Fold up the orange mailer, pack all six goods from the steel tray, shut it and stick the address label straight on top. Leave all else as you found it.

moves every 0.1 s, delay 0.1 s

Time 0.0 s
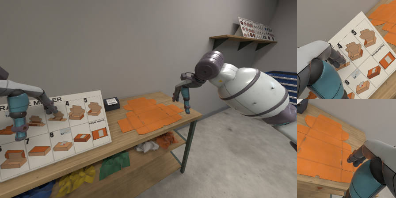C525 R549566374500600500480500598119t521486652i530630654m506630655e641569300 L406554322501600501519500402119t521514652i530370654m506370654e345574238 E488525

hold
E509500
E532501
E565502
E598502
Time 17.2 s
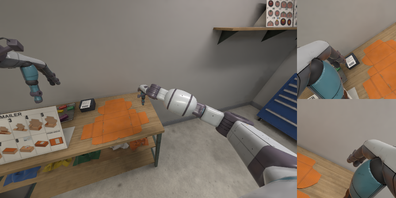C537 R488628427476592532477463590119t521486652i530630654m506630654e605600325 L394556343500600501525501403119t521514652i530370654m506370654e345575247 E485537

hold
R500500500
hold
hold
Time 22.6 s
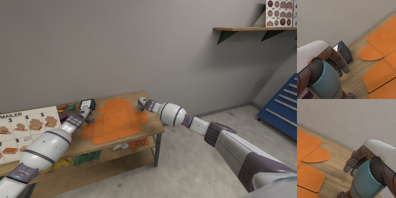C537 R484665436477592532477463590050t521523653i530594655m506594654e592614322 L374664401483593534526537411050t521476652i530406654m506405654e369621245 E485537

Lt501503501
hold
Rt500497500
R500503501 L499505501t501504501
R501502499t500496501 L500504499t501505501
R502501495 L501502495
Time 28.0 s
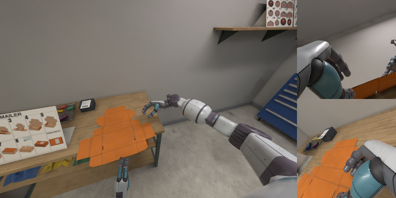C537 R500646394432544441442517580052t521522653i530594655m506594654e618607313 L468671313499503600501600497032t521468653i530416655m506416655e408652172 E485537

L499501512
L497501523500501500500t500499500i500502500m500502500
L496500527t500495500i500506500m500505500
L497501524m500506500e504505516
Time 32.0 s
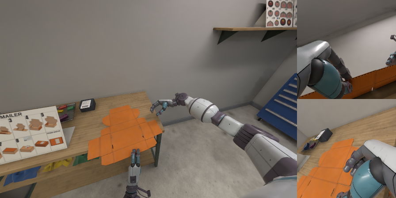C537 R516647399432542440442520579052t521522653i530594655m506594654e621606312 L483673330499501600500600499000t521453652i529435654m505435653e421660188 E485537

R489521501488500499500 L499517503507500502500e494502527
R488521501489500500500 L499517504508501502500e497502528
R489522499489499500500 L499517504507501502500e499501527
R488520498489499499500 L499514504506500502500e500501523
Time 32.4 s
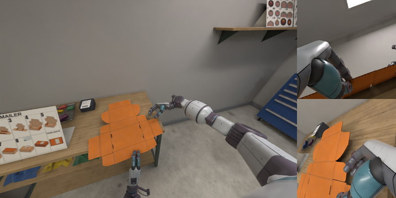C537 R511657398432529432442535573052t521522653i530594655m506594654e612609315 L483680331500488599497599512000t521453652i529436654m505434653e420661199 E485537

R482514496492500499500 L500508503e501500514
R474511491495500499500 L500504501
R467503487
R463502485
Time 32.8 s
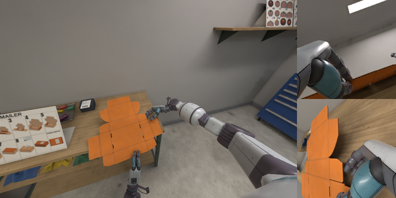C537 R501661394433525430442541570052t521522653i530594655m506594654e606612317 L483681332499486599496599514000t521453653i529436654m505434653e420661203 E485537

R461500485
R461500484e492506500 Lt502476490
R466501485502500501500e494506499
R472502486505500502500e496508497
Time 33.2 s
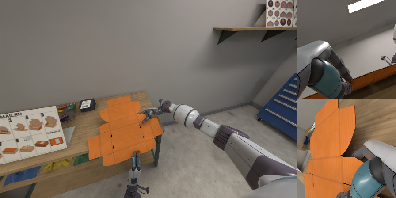C537 R485661388433526430441539571052t521522653i530594655m506594654e602615317 L483681331499486599496599514000t521453652i529436654m505434653e420661203 E485537

R484505487510500504500e501511491
R495506488515499506500e505513485
R499506492517498507500e504513485 L501495501498500499500
R498506495517498506500 L501491501497500499500
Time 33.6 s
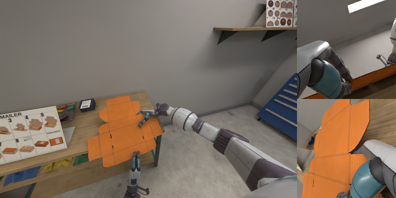C537 R481663385432535435438520576052t521522653i530595655m506594654e602619313 L483681330499488599496599512000t521454652i529437653m505435653e419660201 E485537

R497506496517499506500 L501488502496500498500
R497504497517499506500i500499500 L500486503495500498500
R498504496517498506500 L501486502495500498500t503475490m501506498
R498504496518498506500t497500500 L501486502495501499500
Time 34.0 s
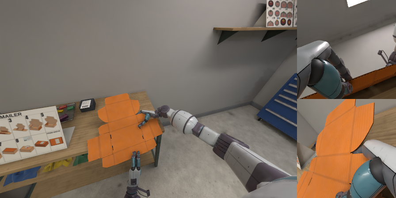C537 R480664385432545442434497575052t525522653i529596655m506594654e602624309 L483677329499495600499600505000t521454652i529437653m505436653e417659196 E485537

R498505495519498506500 L501487502496501499500
R499504496520498506500t493499500i501498500 L501489502496500499500
R500504496520499506500t492498500i501498500e499514485 L501490501496500499500
R500504496519499506500t489497500e499513485 L500490501497500499500
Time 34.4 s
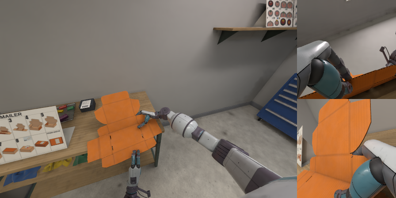C537 R479665384429553453434472569049t529525653i529595655m506594654e601630303 L484673330499502600500600498000t521454652i529436654m506436653e415659193 E485537

R500504496517499505500t487496500
R500503496515500504500t484494499 L500498501
R501503496514500503500t483493499 L500499501
R502503497513500502500t484494499i501497499
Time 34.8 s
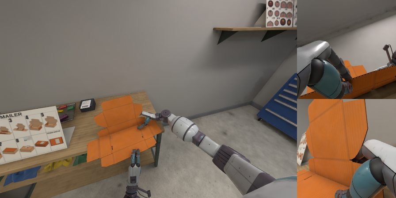C537 R479665383426557465435455562049t526524653i530595655m506594654e601634298 L483672330499503600501600497000t521453652i529436654m506436653e415658192 E485537

Rt484494499
R501506500504500500500t483493499
Rt482492499i501498500
Rt481491499
hold
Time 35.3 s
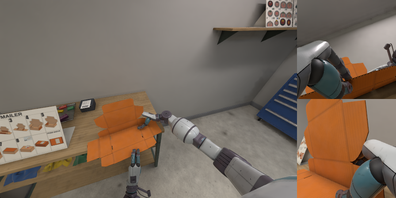C537 R479665383426558468436452560049t526525653i530594654m506594654e601635297 L483672330499503600501600497000t521453652i529436654m506435653e415658192 E485537

Rt480490499
Rt479489499
Rt478489499 L500497502495501498500t501487496i500508497m500503499
R501506501t478489498 L499492503487502494500t501500500i500501500m500501500
Rt477488498 L498488504482502491500t500501500i500499500m500499500e502497472
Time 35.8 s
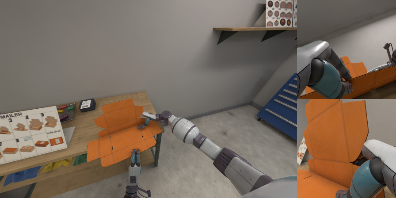C537 R479665383425558467436452560049t524525653i530594654m506594654e601635297 L483671330500512599504599488000t521455653i530436654m506435654e414658189 E485537

Rt477487498 L497486504480501490500
Rt477486498i500498500 L497486504480501490500t500499499i500498500m500498500
Rt476486497 L497486504480502491500i500498500
R501507501504499499500t476485497 L498486506482501492500t500501499i500494500m500495500
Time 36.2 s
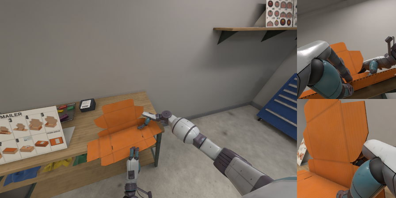C537 R479664383425558467437452560049t523525653i530594655m506594654e601635297 L483667331505537593516591462005t521460653i530434654m506434654e420657175 E485537

Ri500498500 L499483509485500493500t500504499i500489500m500489500
Rt476485497 L500481511487500494500t500507499i500486501m500486501
Rt476484497 L499481513488500494500t501508499i500486501m500486501e512504508
Rt476483497 L497484514488500494500t502508499i500488501m500488501e486504524
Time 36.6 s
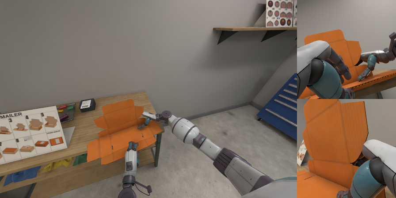C537 R479664383425557467437451560049t522525653i530594655m506594654e600635297 L483661334511556582524578443031t519473654i530421654m506421654e433659172 E485537

Rt476483497 L496487515487500494500t503508498i500489500m500489500e474503533
Rt476482497 L495489518483500493500t503505498i500490500m500491500e469502544
L493488522479500492500i500494500e468501556
Rt476482497 L491491525476500490500t503496500e471499563
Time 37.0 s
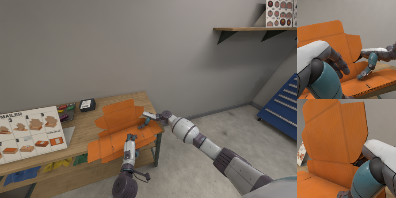C537 R479664383425557467437451560049t521524653i530594655m506594654e600635297 L481656342519574565532558425060t521487652i530407655m506407654e421660190 E485537

Rt477481497 L489495527474500489500t503495500e477497567
L486498529474500489500t502493501e483495566
Rt478480497 L483503529474500490500t502491501e488493562
Rt479479497i500499500 L482508528476499491500t501489501e492492554
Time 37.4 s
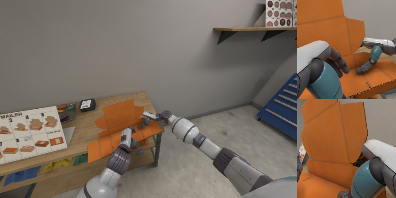C537 R479664383425557467437451560049t521524653i530594655m506594654e601635297 L478655350530587538537526411062t523488652i530406655m506406654e414658217 E485537

L481514527479499492500t499488500
Rt479478497 L482514520484499494500t498489500
Rt480478497 L486509509490499496500t497490500
L491500491498499499500t496491500
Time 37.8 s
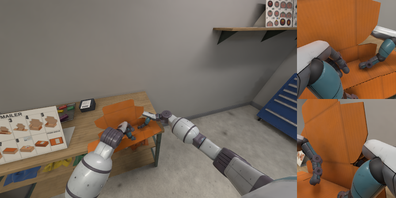C537 R479664383425557467437451560049t521524653i530594655m506594654e600635297 L472659357540591513538497408055t525482653i530406655m506406654e412655230 E485537

Rt481477497 L495493470505499503500t495492499
Rt489484499i500498500 L494494457510498506500t495495499
Rt497498500i500496499m500499500 L491502453513498508500e486501434
Rt499507499i500492498m500496499 L483508457512497508500t498500500e483495433
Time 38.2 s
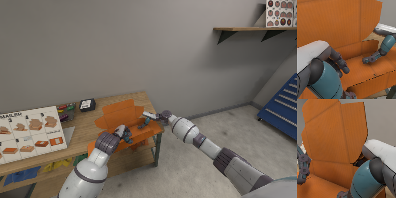C537 R479664383425558468436451560050t522524653i530594655m506594654e601635297 L469657344536591522539507408048t520475653i530406655m506406654e407656210 E485537

Rt500514498i500488498m500494499 L471507463508496506500t500503500e479490440
Rt498508499i500491499m500497499 L461504468505496505500t502505501e475485448
Ri500494500m500497500 L457502470503496505500t502503500e473481453
Rt498494502i500505501m500502501 L457502471503496503500e474477453
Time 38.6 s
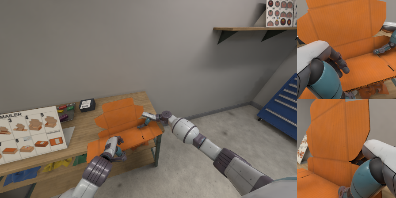C537 R479666383426559468436451559030t524536651i530583653m506589653e601635296 L453658327525590535543522412052t521478653i530406655m506406654e397650186 E485537

Rt498492502i500507501m500503501 L457504473505495500500e477474449
Rt498491502i500507501 L459507476507495496500
Rt497491501m500502500 L460509479510496492500
Rt497491501i500502500m500502500 L470508485510497492500
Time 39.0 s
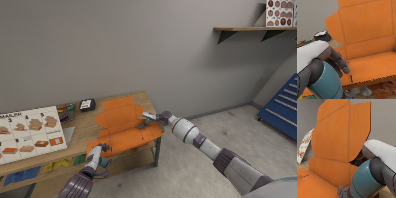C537 R479666383426559469436450559037t525533652i530591654m506592654e601635296 L437660318526586544549527417052t521478653i530406655m506406654e388638164 E485537

Rt496491501i500502500 L485505492
Rt496491501
hold
Ri500501500
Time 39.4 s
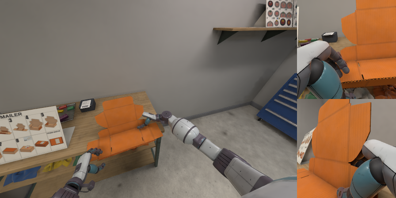C537 R479665383425559469436450559041t526531652i530593655m506594654e600635296 L431661315529581550552530420052t521478653i530406655m506406654e389636158 E485537

Rt495489501i500501500m500501500
Rt493487501i500501500 L498502501
Rt493485501 L490507509500502499500
Rt492484501 L483510518499505499500
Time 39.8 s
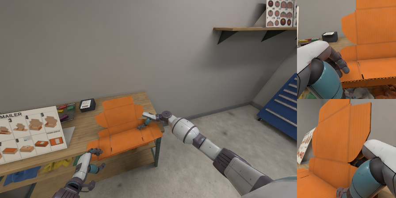C537 R479665383425559468436450559044t526530652i530594655m506594654e600635296 L431662316530581550552530420052t521478653i530406655m506406654e387635160 E485537

Rt491484501 L483502525497506499500e460483533
Rt490483500 L489491529494505498500e459484544
Rt489482500 L499488531490506496500e472494550
Rt488482500 L508490531487507495500e480499555
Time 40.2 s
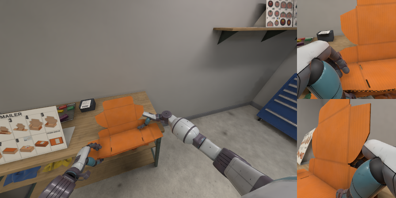C537 R479665383425559468436450559047t525527653i530594655m506595654e601635296 L426661327535584542546524414053t521479653i530406655m506406654e373630177 E485537

Rt488482500 L515492529486508495500e482496557
Rt487481500 L518494525486508495500t502499501e486495554
Rt487480500 L523497520491506496500
Rt486480500 L527499515495503498500
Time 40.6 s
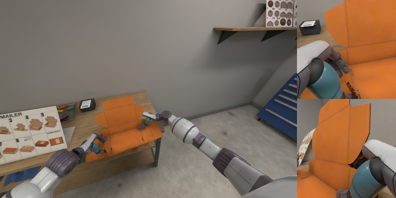C537 R479665383425558468436450559048t525525653i530594655m506595654e601635297 L433658337545587521536503407053t520479653i530406655m506406654e369630199 E485537

Rt485479499 L531503508
L530505503t502499500
Rt485478499 L519504501t502500500
Rt484477499 L507501501
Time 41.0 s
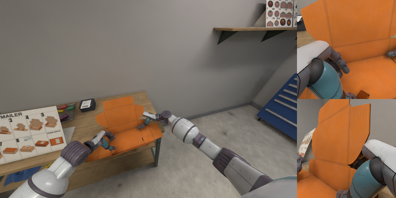C537 R479665383425558468436451559048t524525653i530594655m506595654e600635297 L445660340547587517535500406051t521477654i530406655m506406654e376637205 E485537

Rt484476499
Rt483476498
Rt483476498
Rt483475498
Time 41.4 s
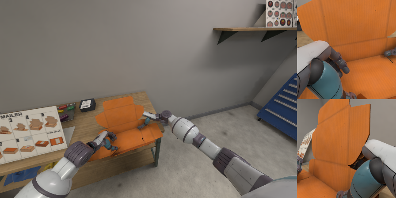C537 R479664384425558468436451559049t523524653i530594655m506595654e600635297 L446660340546587518535500406051t523477654i530406655m506406654e376637205 E485537

L500500502t500501499
Rt483474498 Lt499502499
Rt482474497 L501500502
hold
Rt482474497
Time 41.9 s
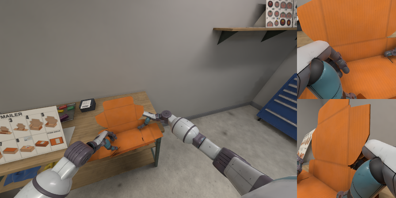C537 R479664384425558468436450559050t522523653i530594655m506595654e601635297 L446660340547587518535500406052t522478653i530406655m506406654e376637205 E485537

hold
Lt499501501
Rt483476497
Rt483477497
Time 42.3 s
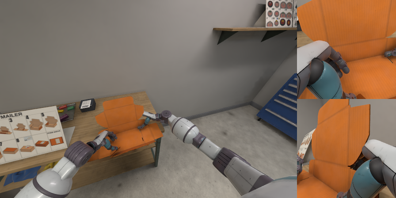C537 R479664384425558468436451559051t522522653i530594655m506595654e601635297 L446660340546587518535500406052t521479653i530406655m506406654e376637205 E485537

Rt483478497
Rt483479498
Rt483480498
Rt484481497
Rt484482497 L491501501500500499500
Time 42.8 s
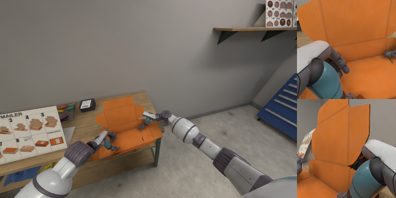C537 R479664383425559468436451559051t522522652i530594655m506595654e601635297 L446660340546587518535500406052t521479654i530406655m506406654e376637205 E485537

Rt484483497 L470502499500501498500
Rt484485498 L452503496501503498500
Rt485486498 L444504491503505499500t500499500e459457473
Rt485488498 L444503488505508500500
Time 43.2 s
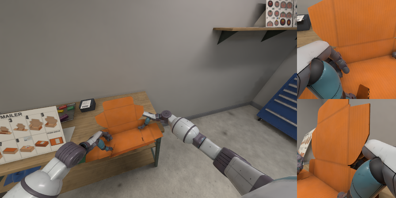C537 R479664383426559468436451559052t521522651i530594655m506595654e601635297 L432660339549586517532501405053t521479654i530406655m506406654e364625197 E485537

Rt486490498 L447502488506511501500
Rt486490499 L452501497506511501500
Rt487491499 L460502516505507500500
L469502535503504498500
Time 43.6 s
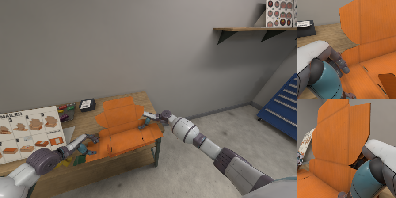C537 R479664383426559468436451559051t521523650i530594655m506595654e601635297 L410661336550585518518510402052t521478654i530406655m506406654e350606193 E485537

Rt488491499 L477504547
Rt488492500 L488503548501500497500
Rt488493500 L509504535501498495500
L525504518501498494500
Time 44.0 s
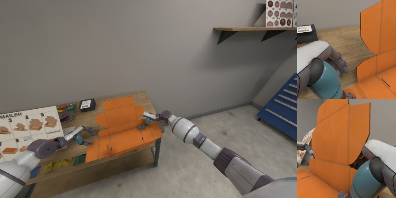C537 R479664383426559468436451559050t522523650i530594655m506595654e601635297 L403661354554582519516512402052t521478654i530406655m506406654e354613207 E485537

Rt488494500 L531504500502498495500
L528503486502499497500
L521502473501500501500
Rt488493500 L520499468501499504500
